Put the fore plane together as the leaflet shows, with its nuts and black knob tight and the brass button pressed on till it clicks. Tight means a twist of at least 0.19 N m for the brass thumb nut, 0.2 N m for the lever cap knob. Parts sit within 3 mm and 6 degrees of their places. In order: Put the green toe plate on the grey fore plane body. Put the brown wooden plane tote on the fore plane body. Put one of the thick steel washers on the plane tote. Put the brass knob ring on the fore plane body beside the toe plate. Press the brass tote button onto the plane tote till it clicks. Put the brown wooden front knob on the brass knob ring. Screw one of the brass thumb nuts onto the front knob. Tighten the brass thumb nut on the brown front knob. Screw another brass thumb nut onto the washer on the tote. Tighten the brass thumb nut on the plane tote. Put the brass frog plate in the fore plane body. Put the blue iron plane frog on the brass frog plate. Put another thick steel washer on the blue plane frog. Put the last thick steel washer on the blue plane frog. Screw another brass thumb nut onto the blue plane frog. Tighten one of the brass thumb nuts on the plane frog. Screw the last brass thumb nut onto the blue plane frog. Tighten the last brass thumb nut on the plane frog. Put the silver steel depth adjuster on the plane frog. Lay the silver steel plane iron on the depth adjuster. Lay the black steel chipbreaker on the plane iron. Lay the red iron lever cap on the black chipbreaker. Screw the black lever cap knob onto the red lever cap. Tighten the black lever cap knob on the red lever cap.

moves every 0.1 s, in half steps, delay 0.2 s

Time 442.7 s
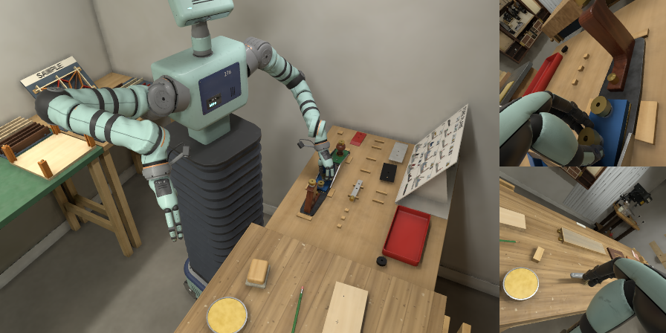C539 R449664404501600500528500404081t513490603i518589604m503590605e374612458 L568758547499600499441500581023t514479605i520445605m505443605e537698636

L500498500502398499500t499498500i499501500
L498498499502412499500
L498498499503448497500t500498500i500502500m500501500e444526441
L500498500501492498500t501491498i499506498m500503498
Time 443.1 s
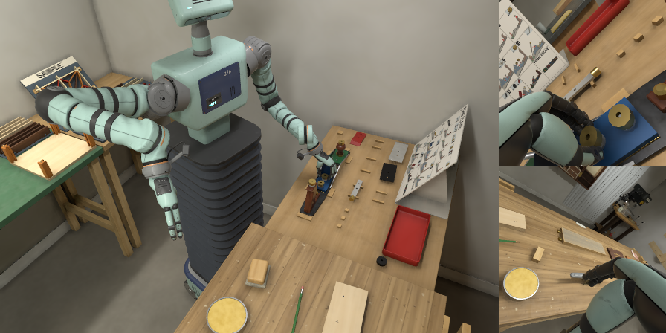C539 R449664404501600500528500404081t513490603i518589604m503590605e374612458 L569758547499600499402499521022t513479605i520444606m505445606e512715619

L501498502501546498500t501485496i499509498m500507497
L501498502501586498500t501484496m500508497
L499498502500600500500t500485496e624422589
L499498502499604502500t499484495i499507498
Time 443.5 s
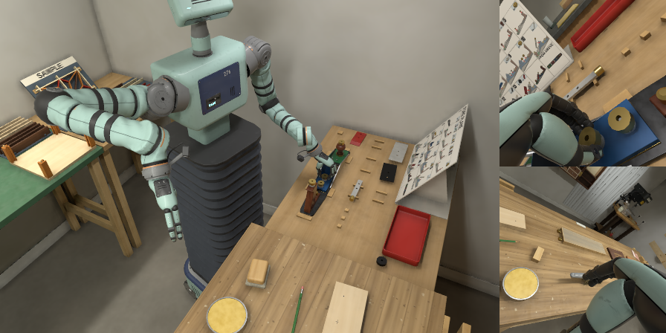C539 R449663404501600500528500404081t513490603i518589604m503590605e374612458 L568758547501600500416501555019t514477605i520446605m505445605e520710627

L499498502499604502500t499483494i499508497m500509496
L501498502499588502500t500489497i499505498m500506498
L503496503499548502500t500498500i500501500m500502500
L503496503t500501500i500499500m500499500
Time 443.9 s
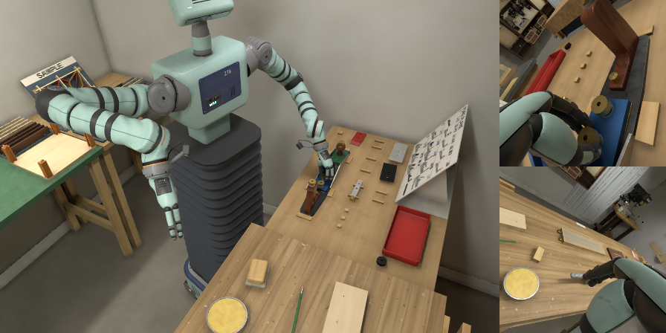C539 R449663404500600500528500404081t513490603i518589604m503590605e374612458 L568758547501600500469500595018t515477604i520446605m505445605e548689636

L503496503498500501500t499502500i500498500m500498500
Lt499502500i500498500m500498500
Lt499502500i499497500m500497500
Lt499504500i499494500m500496500
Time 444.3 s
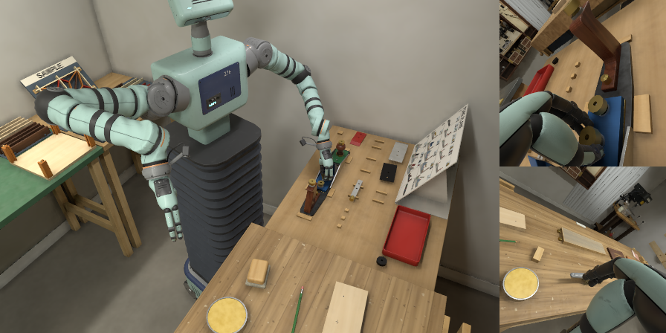C539 R449664404501600500528500404081t513490603i518589604m503590605e374612458 L569758547500600499471501596023t515479605i521444605m505443606e550686636

Lt499505500i499494500
Lt498505500i500496500
Lt497504500i500499500
L499498502500498500500t497504500i500501500
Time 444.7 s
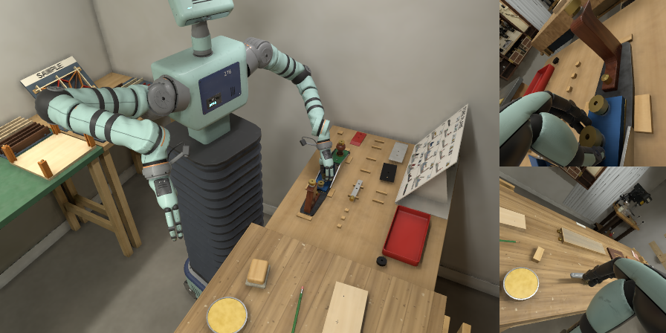C539 R449664404501600500528500404081t513490603i518589604m503590605e374612458 L569758547500600499471501596031t514482605i520438605m505439606e550686636

L499498502500486500500
L498498501499450502500
L498496501499418502500t500500499
L499496502501404498500t501497500
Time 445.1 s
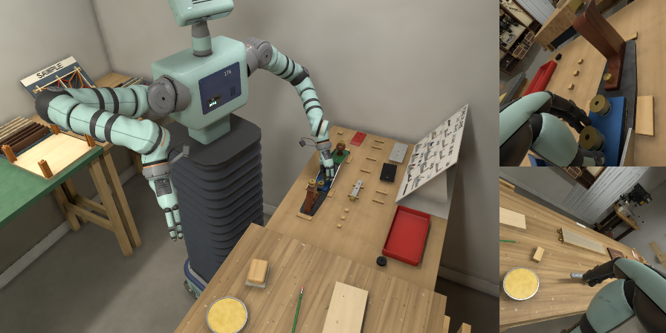C539 R449663404500600500528500404081t513490603i518589604m503590605e374612458 L569758547499600500447500585034t512486605i520439605m505439606e544692637

L499496502501400498500t501495500i500504500m500504500
L499496502501400498500t501495500i500505500m500506500
L499498502503412497500t500495500i500506500
L498498499503448497500t500495500i500506500m500506500
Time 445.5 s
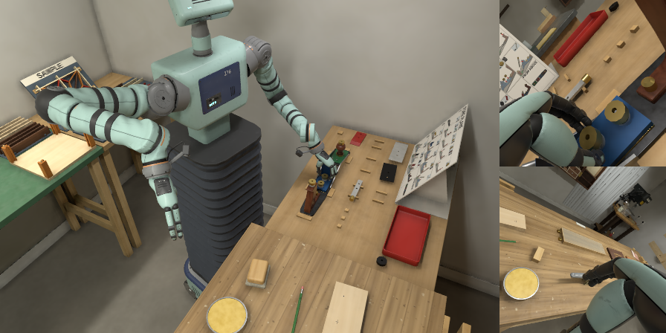C539 R448663404501600500528500404081t513490603i518589604m503590605e374612458 L569758547499600499404499528026t513481604i520443606m505443606e517712624

L500498500501494498500t500496500i500504500m500506500
L502498501501548498500t500496500i500500499m500501499e557474556
L499498502500586500500t501495499i500504499m500503498
L499498502500600500500t501488497i499506498m500505497
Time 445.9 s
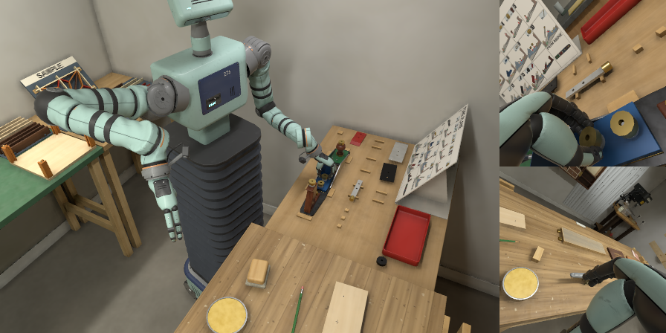C539 R449664404501600500528500404081t513490603i518589604m503590605e374612458 L569758547500600500404500529021t512479605i520445606m505446606e515713622

L498498499498604501500t501483494i499511497m500509496
L498498499499604502500
L500496500499588502500t501489497i499507498m500506498
L501496502499546502500t502498500i499501500m500501500e571434497
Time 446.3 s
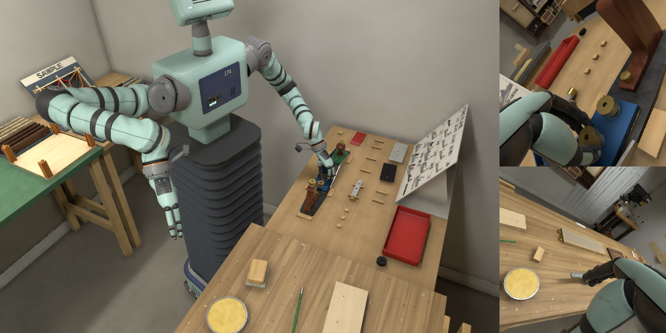C539 R449663405501600500528500404081t513490603i518589604m503590605e374612458 L568758547501600500452500588019t511477604i521446605m506446605e542694636

L499496502499500502500t501501500i499498500m500499500
L498496501499452502500t500501500i500498500m500498500
L498496501498416501500t500502500i500497500m500497500
L499496502498402499500t501502500i500496500m500497500
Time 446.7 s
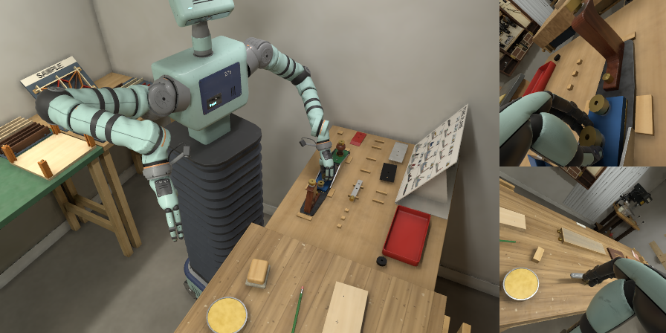C539 R449664404500600500528500404081t513490603i518589604m503590605e374612458 L569758547499600500448500586023t512480604i520444605m506445605e545691637

L501496502501400498500t501499500i500504500m499500500
L500498500501398498500t500499500m499500500
L500498500502410499500t500499500
L500498500502448499500t500498500i500501500m500501500
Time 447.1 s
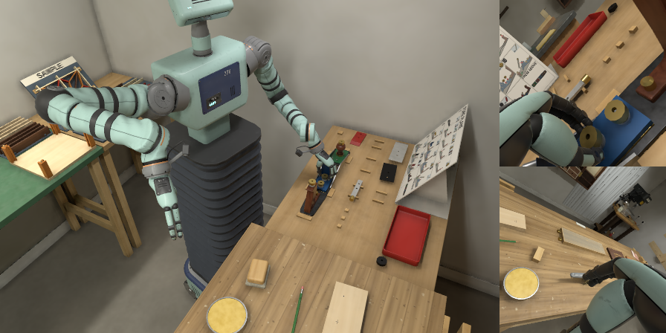C539 R449663404501600500528500404081t513490603i518589604m503590605e374612458 L569758547499600498404499528023t513480604i520445606m505443605e518711625

L500498500501494496500t501491498i499504499m500504499
L501498502501546498500t501486497i499506498m500506498
L501498504500586500500t500490498i499505499m500504499e602444589
L501498504500600500500t500489497i499505498
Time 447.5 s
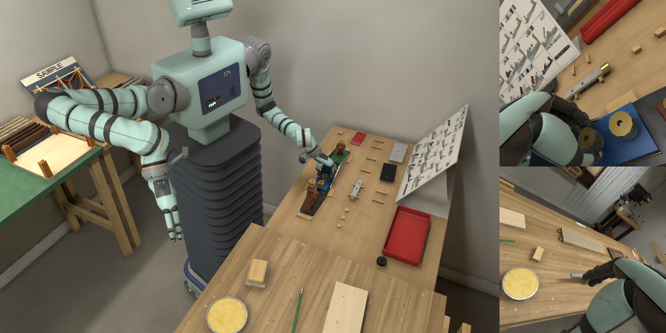C539 R448664404501600500528500404081t513490603i518589604m503590605e374612458 L568758547500600500404500529020t514478604i520446605m505445605e515713622

L501498502500602500500t499488497i499506498m500505498
L500498500499604502500t499487496i499507497
L503496503499590502500t499491498i499505499m500504499
L505496504498546501500t501498500i500500501m500501500
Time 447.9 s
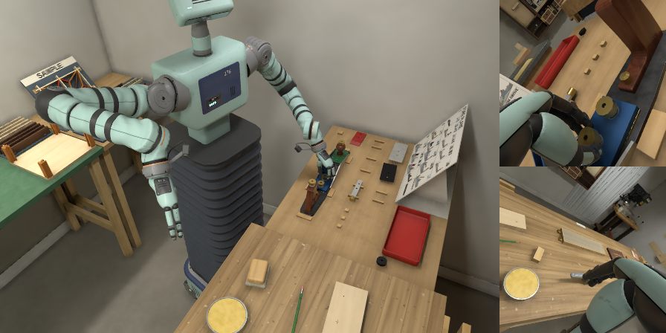C539 R449663405501600500528500404081t513490603i518589604m503590605e374612458 L568758547501600500452500588019t513477604i520447605m505445605e542694636

L503496503499500502500t501501500i500499500m500499500
L500498500499452502500t499501500i500498500m500498500
L500498500499416502500t499502500i500498500m500497500
L503496503498402499500t500502500i500496500m500497500
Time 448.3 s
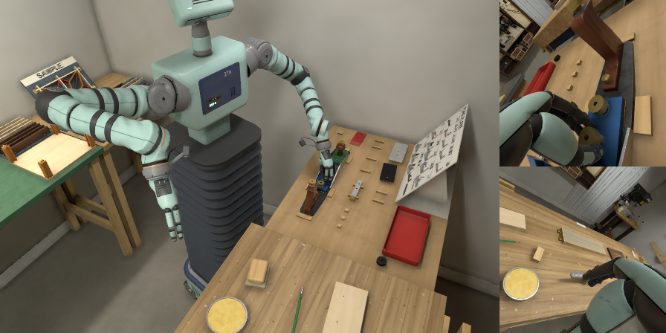C539 R449664404501600500528500404081t513490603i518589604m503590605e374612458 L568758547499600500448500586022t514479604i520445605m505444605e544692637

L501496502501398498500t499499500i500505500m501504500
L499496502501398498500t499499500m501504500e376580415
L500498500501412498500
L498498499502448499500i499501499m500502500
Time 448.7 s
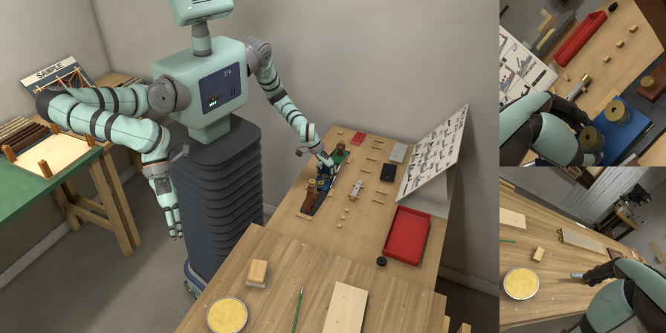C539 R449663404501600500528500404081t513490603i518589604m503590605e374612458 L569758547499600499406499535022t513480605i521445606m506445605e518711625

L498498501502494499500t500493499i499504499m499502499
L501498502501546498500t501487497i498507498m499506498
L501498504501586498500t501482495i498511497m499509497e602442589
L499498504501600498500m500508497
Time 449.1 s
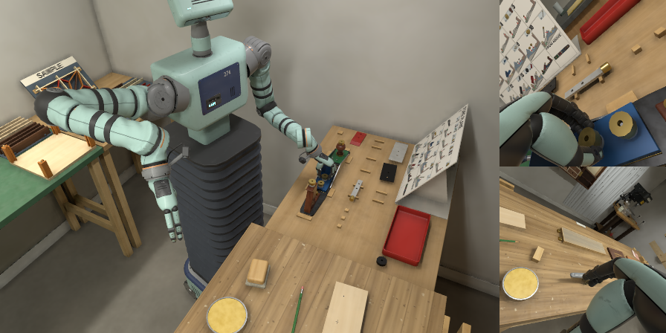C539 R449664404501600500528500404081t513490603i518589604m503590605e374612458 L569758546500600500407500538019t514478604i520448606m505446605e515713622

L499498504499604502500t499483495i499510497m500508497
L499498502499604502500
L503498503499588502500t499489497i499507498m500506498
L505496505499548502500t501497500i499501500m500501500
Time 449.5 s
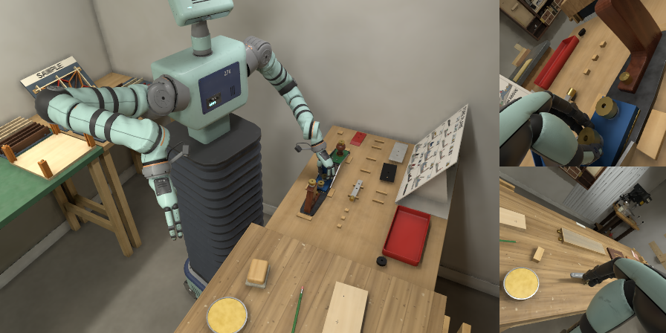C539 R449663404501600500528500404081t513490603i518589604m503590605e374612458 L568758547501600500460500591017t514477604i521448606m505446605e543693636

L503496503499500502500t501500500i499498500m500499500
L502498501499452502500t500501500i499498500m500499500
L501498502498416501500t499502500i499498500m500498500
L501498504498402499500t500502500i500497500m500497500
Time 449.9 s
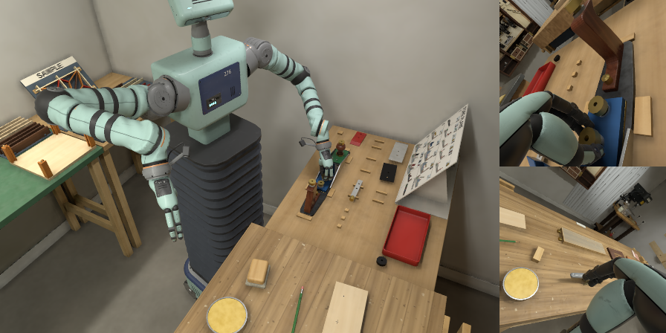C539 R449664404501600500528500404081t513490603i518589604m503590605e374612458 L568758547499600500449500586022t515479605i520445606m505444605e545691637

L501498502501398498500t499494499i500505499m500503499
L500496500502398499500t499487497i499509498m500506498e376582415
L498496499502412499500t500480495i499512497m500510497
L500498500503448497500t501481494i498511496
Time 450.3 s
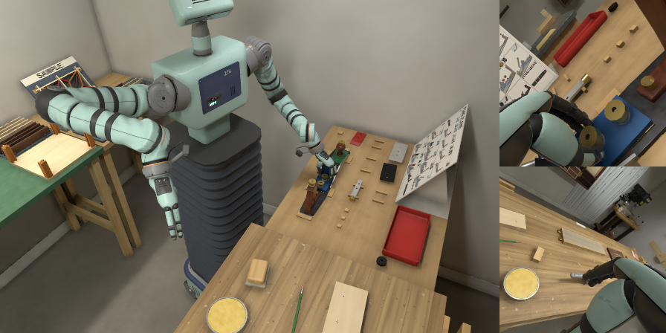C539 R449663405501600500528500404081t513490603i518589604m503590605e374612458 L569758547499600499407499535021t513478604i520445606m505445605e518711625

L499498502501492498500t502482494
L501496502501546498500t504482495m500508497
L501496502501586498500e602444587
L499498502498600499500
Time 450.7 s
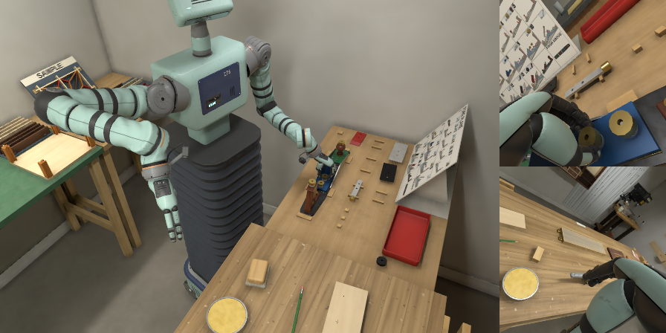C539 R449664404501600500528500404081t513490603i518589604m503590605e374612458 L569758547500600500407500538019t513477604i520447605m505446605e515713622

L500498500499604502500
L498498499499604502500
L500496500499588502500t501488497i499507498m500505498
L501496502499548502500t500497500i500501500m500501500
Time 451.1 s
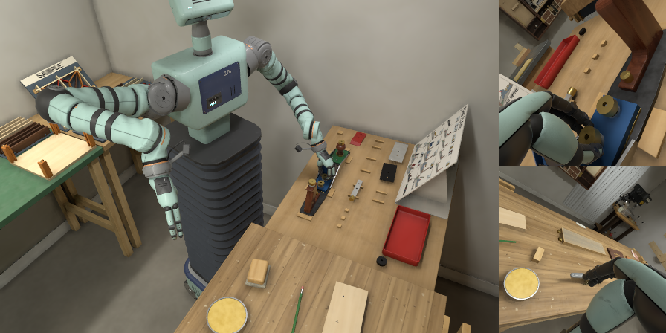C539 R449663405500600500528500404081t513490603i518589604m503590605e374612458 L568758547501600500460500591018t514477605i520446605m506446605e543693636

L501496502499512502500t500501500i500499500m500499500
Lt499501500i500498500m500498500
Lt499501500i500498500m500497500
Lt499502500i500497500m500497500
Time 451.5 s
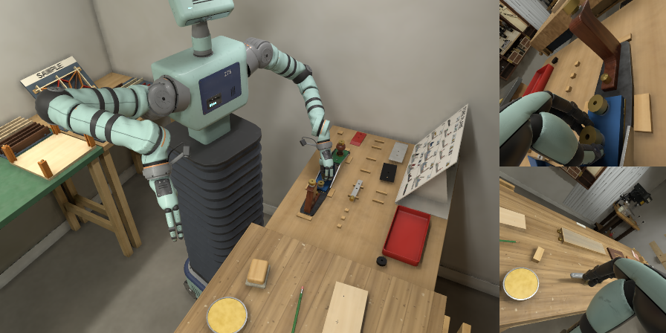C539 R449664404501600500528500404081t513490603i518589604m503590605e374612458 L569758547500600500471500596022t515479605i520444606m506444605e551685636

Lt499505500i500495500m500495500
Lt499503500
hold
Lt498502499
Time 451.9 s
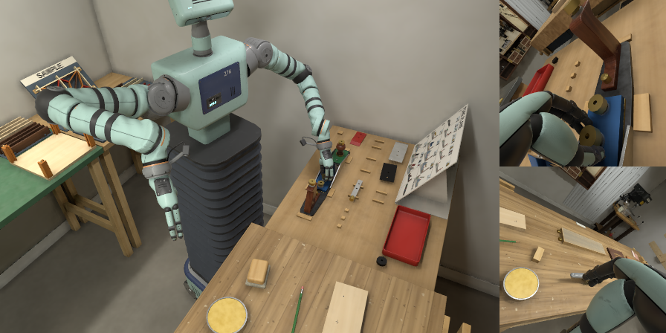C539 R449664404501600500528500404081t513490603i518589604m503590605e374612458 L569758547500600500471500596030t514482605i521439606m506439605e551685636

hold
L499498502498496499500t498501499
L498498501499468502500
L498498501499430502500
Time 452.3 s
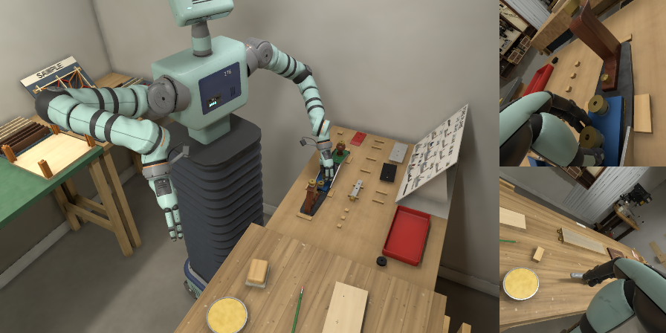C539 R449664404501600500528500404081t513490603i518589604m503590605e374612458 L569758547500600500466500594031t513482604i521439606m506439605e551686636

L499496502498408499500
L499496504501400498500i499502500m500501500
L499496504501400498500t501496501i499506500m500505500
L500496500501402498500
